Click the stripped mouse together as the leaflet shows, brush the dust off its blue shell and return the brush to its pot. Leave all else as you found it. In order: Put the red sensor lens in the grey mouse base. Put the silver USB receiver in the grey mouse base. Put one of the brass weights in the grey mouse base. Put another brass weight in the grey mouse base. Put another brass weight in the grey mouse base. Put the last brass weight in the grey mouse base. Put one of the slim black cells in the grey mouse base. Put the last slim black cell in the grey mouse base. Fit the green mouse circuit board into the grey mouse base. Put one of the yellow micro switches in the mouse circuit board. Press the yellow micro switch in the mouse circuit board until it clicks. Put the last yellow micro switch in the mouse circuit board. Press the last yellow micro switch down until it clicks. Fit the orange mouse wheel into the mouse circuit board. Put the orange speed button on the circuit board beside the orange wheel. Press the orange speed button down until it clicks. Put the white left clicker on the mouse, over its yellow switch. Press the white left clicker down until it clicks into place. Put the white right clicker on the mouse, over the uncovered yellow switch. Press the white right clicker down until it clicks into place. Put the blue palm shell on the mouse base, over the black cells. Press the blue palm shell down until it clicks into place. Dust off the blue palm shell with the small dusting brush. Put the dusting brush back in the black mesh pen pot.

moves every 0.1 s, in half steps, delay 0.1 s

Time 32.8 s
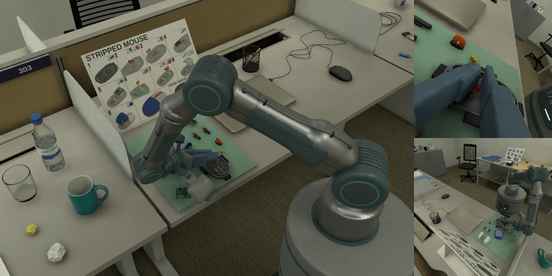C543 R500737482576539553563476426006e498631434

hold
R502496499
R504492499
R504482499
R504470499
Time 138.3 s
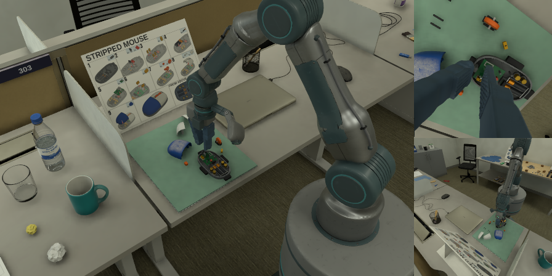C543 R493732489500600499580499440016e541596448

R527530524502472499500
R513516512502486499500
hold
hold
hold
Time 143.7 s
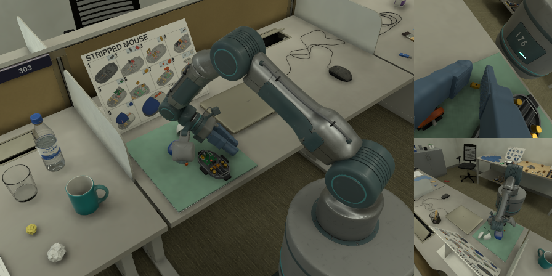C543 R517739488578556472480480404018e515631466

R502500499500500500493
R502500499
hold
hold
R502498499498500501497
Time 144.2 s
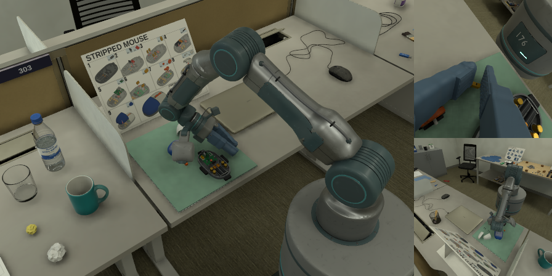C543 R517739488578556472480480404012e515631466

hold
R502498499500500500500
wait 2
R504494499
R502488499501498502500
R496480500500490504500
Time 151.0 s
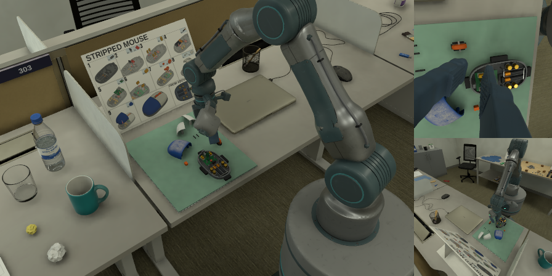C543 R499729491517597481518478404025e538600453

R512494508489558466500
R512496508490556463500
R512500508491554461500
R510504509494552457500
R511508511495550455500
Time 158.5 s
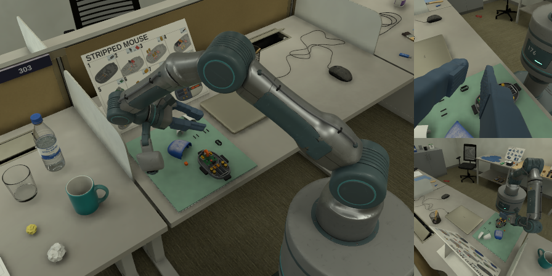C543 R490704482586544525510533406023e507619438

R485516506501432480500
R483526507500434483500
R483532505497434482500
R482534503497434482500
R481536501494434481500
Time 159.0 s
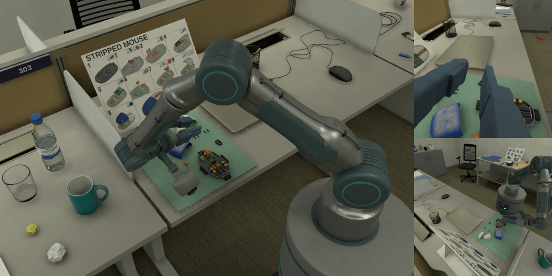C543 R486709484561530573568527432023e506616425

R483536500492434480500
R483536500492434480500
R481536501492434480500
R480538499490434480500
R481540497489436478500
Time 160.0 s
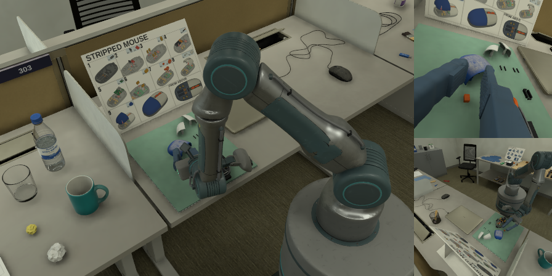C543 R475731484467539586591489540023e510611425

R494512496494476491500
R497504497497488497500
R502500499499496498500
hold
hold
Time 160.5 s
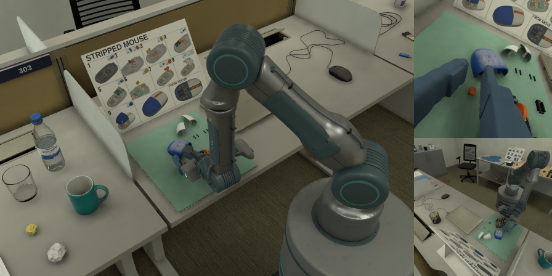C543 R474735483453545576580485558023e512611431

hold
hold
R500508500501500502496
R503520501
R503520501
R502512499
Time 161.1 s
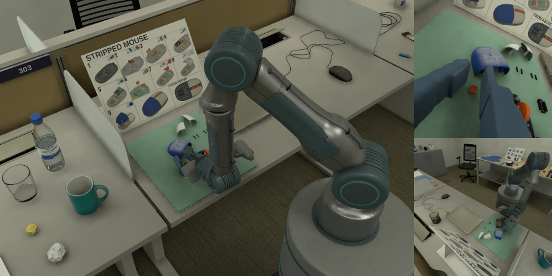C543 R474737483453545576580485558019e510613431

R499504498
R499500496
R499500498
R499500498
hold
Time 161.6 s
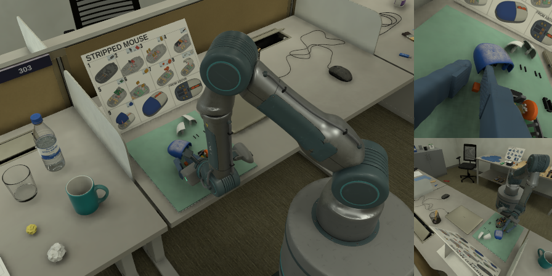C543 R473739483453544576580485558019e508615431

R502500499499500498490
hold
hold
hold
hold
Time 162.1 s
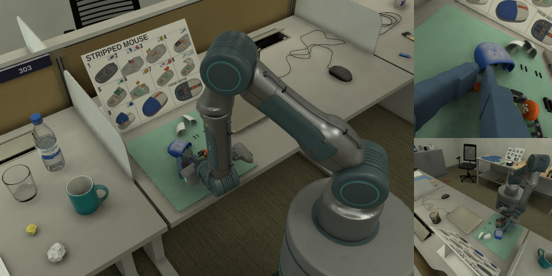C543 R473739483453545576580484558009e509615431

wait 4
R503498501
hold
hold
hold
R502492499
R503486501501500502500
R506474510502508506500
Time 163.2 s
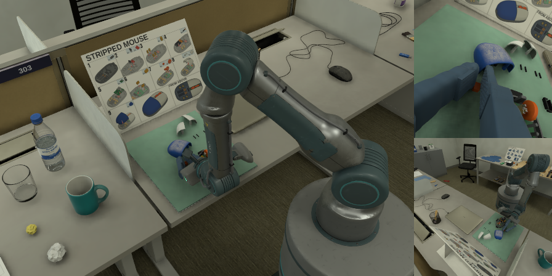C543 R473738483453545576580485558009e509614431

R511464523505518507500
R520456539509534512500
R530454553513546516500
R541462559514556520500
R551474559514564520500
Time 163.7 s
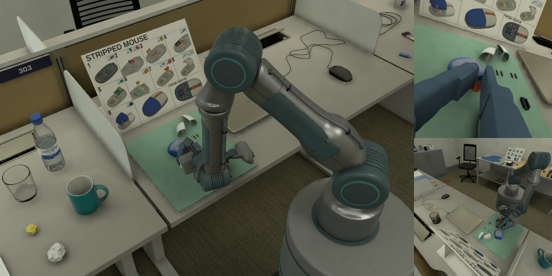C543 R478729492472535589594490534009e511612430

R561482551516568519500
R565486543516568519500
R568488531516568517500
R569490522513568516500
R569492511513568516500
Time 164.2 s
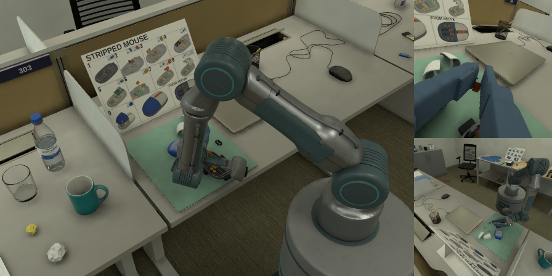C543 R494726503524522595596506474009e505619433

R568492503510568515500
R564494494508568514500
R559494485505568513500
R551496477505568513500
R545496472503566514500
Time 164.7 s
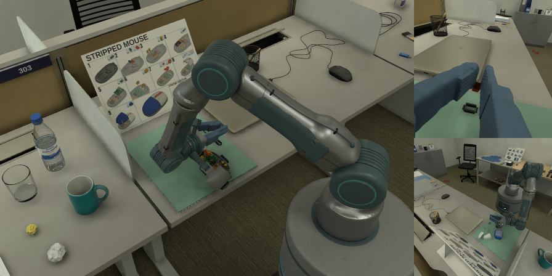C543 R509724501572522565562520424009e504625441

R537498464501568513500
R529498458497570514500
R519502456494568513500
R510502455493566514500
R499502453489566515500
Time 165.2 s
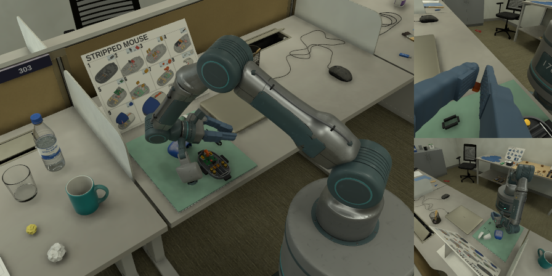C543 R516725491593533512505523403009e507629452

R489502455487566516500
R479504457483564517500
R469504459482564520500
R457504463479564523500
R451504470477562524500
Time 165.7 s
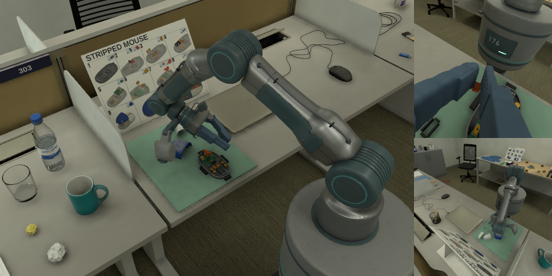C543 R509726480577545455447506415009e513631464

R453504480477556522500
R458504487480546521500
R467510492485532517500
R476514494490522513500
R490510497494512507500
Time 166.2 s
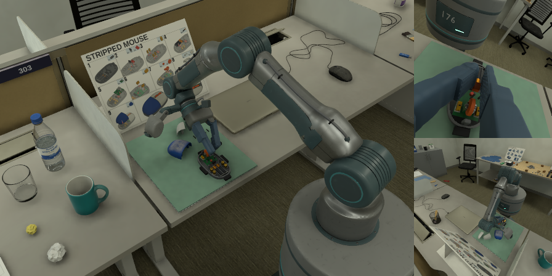C543 R497728476543546422419481444009e520635474

R499502498
hold
hold
R502500499
R502502499
R502506499
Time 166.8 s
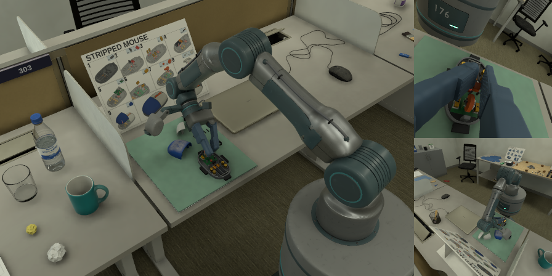C543 R496730476540545420418479447009e520637476

R504506499
R504504499
hold
hold
R502498499500500500506
hold
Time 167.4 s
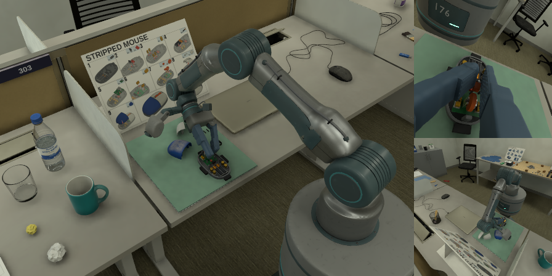C543 R497731476540545420418479447009e520638476

hold
hold
R502496499
R501494497
R499490498
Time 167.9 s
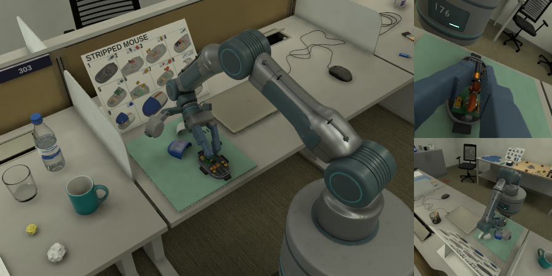C543 R497731476540545420418479447015e520638476

R499482498
R502476499503500501500
R504482500515500505500
R503494503527500509500
R504500505532500511500
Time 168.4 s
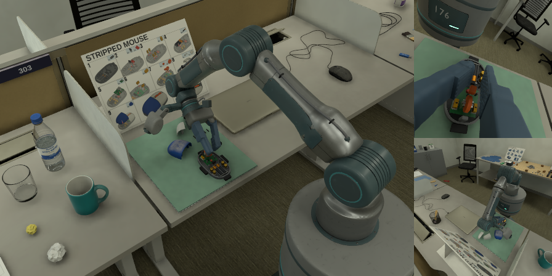C543 R496727476539549422418480446015e521633474

R504502505532500511500
R504502505534500510500
R502502506534500510500
R502502506534500510500
R502502506533500513500
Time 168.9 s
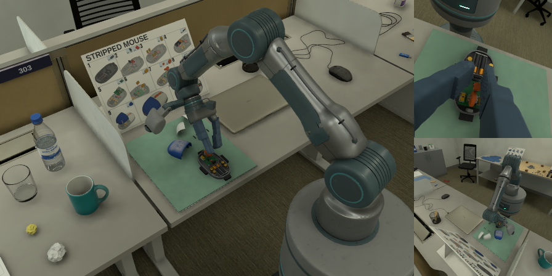C543 R497729477534572440419490442015e526618466

R502500506533500513500
R504500505532502511500
R504504505522500506500
R503506501
R501508502
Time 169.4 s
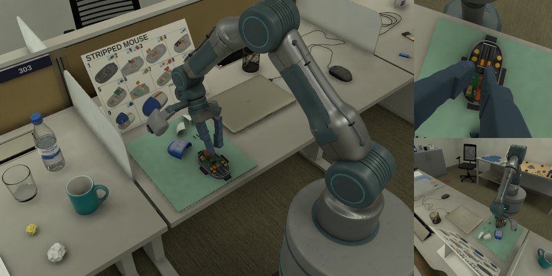C543 R498730479527588461419499441015e531607457

R500508500
R502510499
R502512499
hold
hold
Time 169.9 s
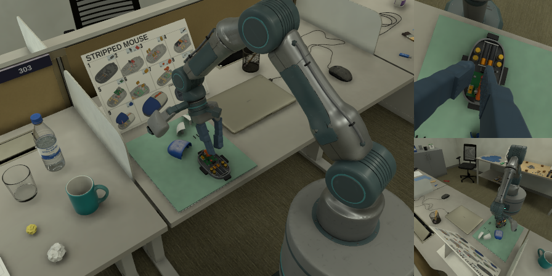C543 R497731479527588462420499441015e531607458

R501502497
R500492500500500500540
R494484507498492505540
R485478517496482512540
R476482531497472519540
R467488541495462526523
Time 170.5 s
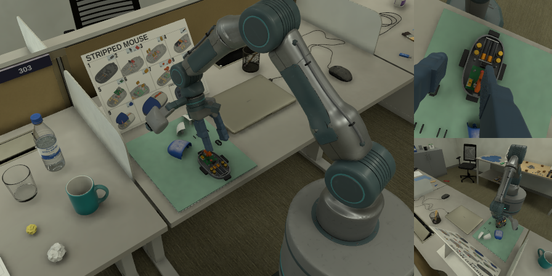C543 R495728482525589463425494434064e531606457

R457492549494454528500
R453492555497450529500
R454496557499450530500
R453500555499448530500
R453504555499446530500
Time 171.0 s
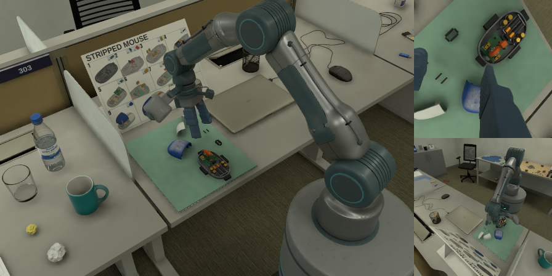C543 R483727496516594469464477410075e530610461

R453508555501446530500
R456510552504452526500
R462512545504458522500
R472510533504468516500
R483506522504478511500
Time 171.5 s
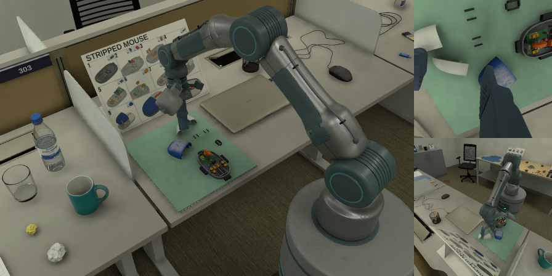C543 R472730509506597476512475404075e527617466

R493500509502490506500
hold
R502498499
hold
hold
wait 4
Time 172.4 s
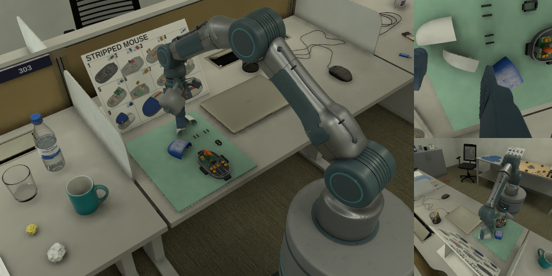C543 R470730511504597477519477405075e526619467

R501510497500500500492
R501526497
R502536499
R502532499
R502522499
R502514499
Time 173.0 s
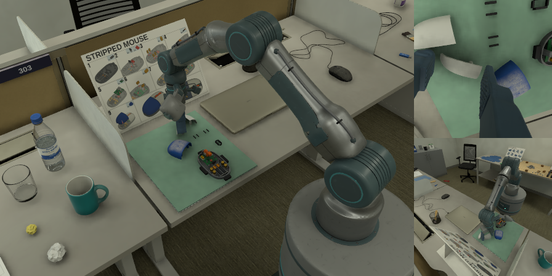C543 R470737511504597477519477405067e524622469

R503506501
R501500504
hold
hold
R502498499501500502490
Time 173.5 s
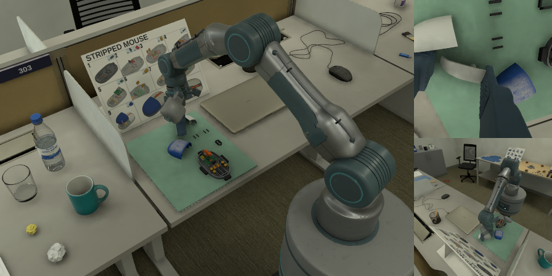C543 R470739512504597477519477405067e524624470

hold
hold
hold
hold
hold
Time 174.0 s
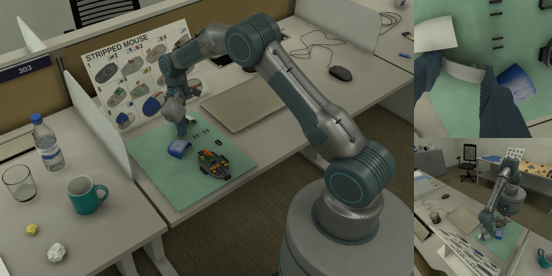C543 R470739512504597477519477405058e524624470

R501492497
R501486497
R504472499
R507460495500498500500
R518450476500492500500
R531450453502484499500
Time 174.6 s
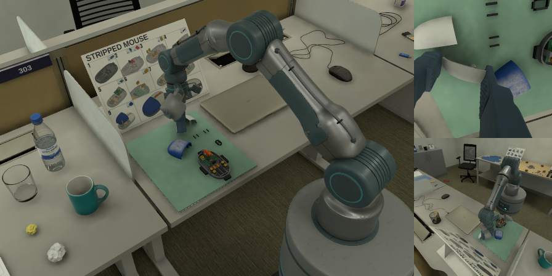C543 R470735511504597477520477405058e525621468

R544454433502478499500
R553462421501474497500
R556474413499470498500
R558484412499468498500
R559494410499468498500
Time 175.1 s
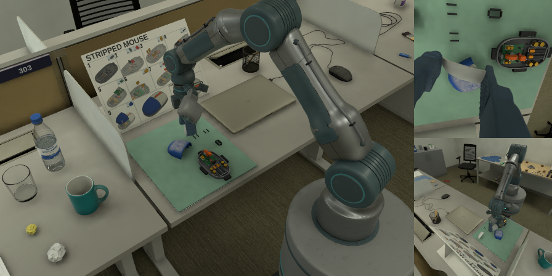C543 R481725494508598480539479410058e533604455

R558502412499470496500
R547520430499476496500
R533538453499484498500
R516542476497492499500
R506534493
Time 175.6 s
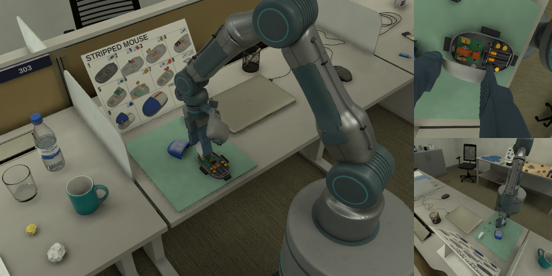C543 R494730474514598483559478422058e536597446

R502518499
hold
hold
R502498499
R502498499501500502497
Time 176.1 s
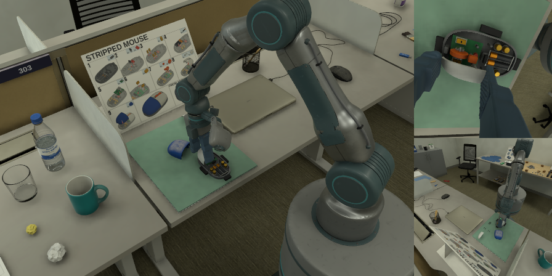C543 R494733474515597482559477423059e535598447

hold
R503498501500500500500
R501500502499498498500
R501502502497498499500
R502506499
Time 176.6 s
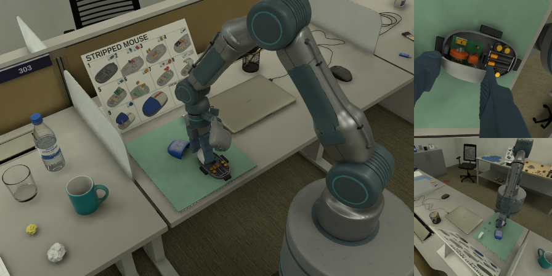C543 R494734474515597482559477423059e534599447

R504506499500500500500
hold
R502498499
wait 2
R502500499
R502502499499500498500
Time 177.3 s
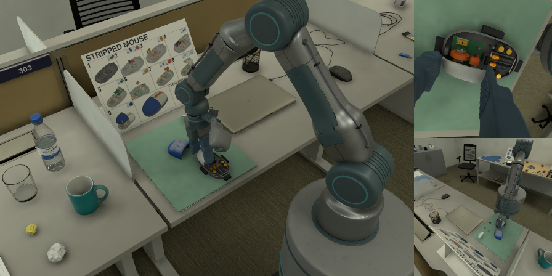C543 R494735474515597482560476423059e534600448

R502504499
R502504499497498499510
R502500499498498501508
hold
hold
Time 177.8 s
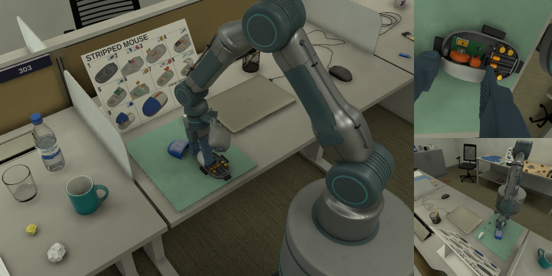C543 R494736474516597481560475424067e533601449

hold
R502494499
R504490499
R504480499
R504474499
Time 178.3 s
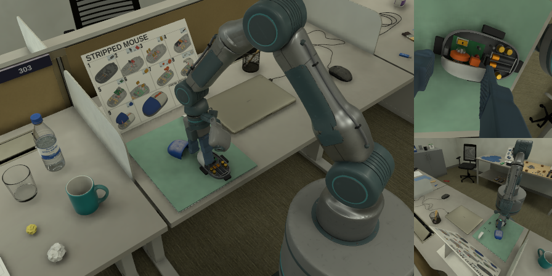C543 R494735474516597481560475424067e533600448

R502470499
R500472500500502500460
R485486506496502501460
R469502514493504503460
R462514519491504504500
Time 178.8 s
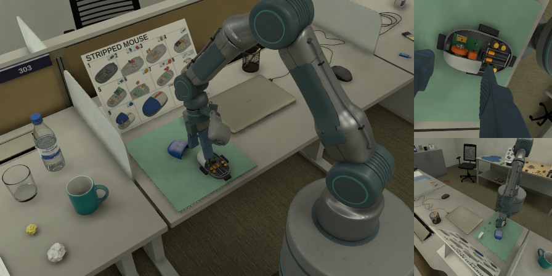C543 R493729474515597480560475424066e535598447

R464512517491504506466
R478510509
R493508503
R502510499
R502512499
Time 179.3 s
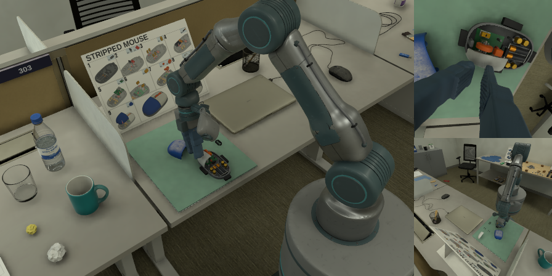C543 R485733478513596474558472424014e531604452

R502514499
R504518499
hold
hold
R502504499
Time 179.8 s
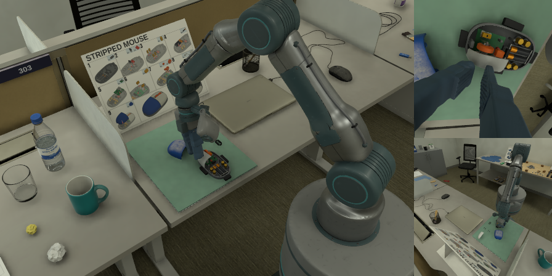C543 R485734478513596474558472424014e530605452

R502488499
R501470502
R503456507501500502540
R500460539501500502540
R494474571503500501540
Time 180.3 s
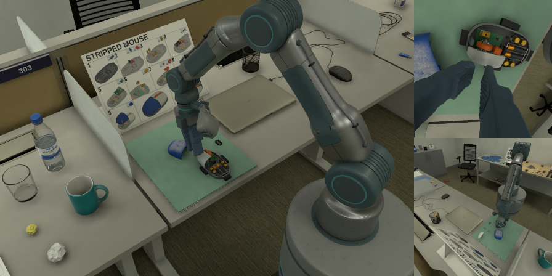C543 R485729479512596474558472424014e532602451

R490490599504500500540
R488498610504500500539
R489504614506500500500
R489510612506502500500
R490514601506502500500
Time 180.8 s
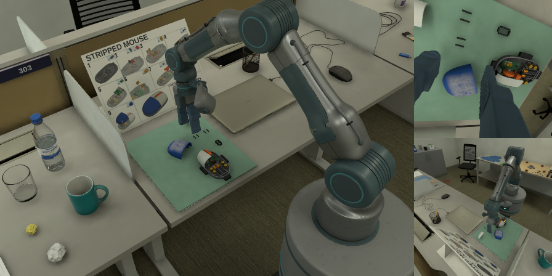C543 R482726503512597477559474423071e531610462

R492516587506502500500
R494512567506502500500
R496508545
R498502522
hold
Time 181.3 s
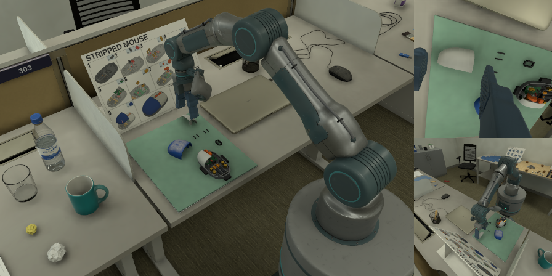C543 R481730524513597480557477421075e528623473

hold
R501498497502500499500
hold
hold
R502512499500500500496
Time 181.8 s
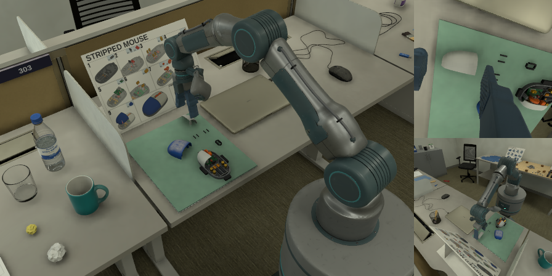C543 R480730525513597481557477421075e528623473

R502528499
R502536499
R502532499
R501524497
R501514497
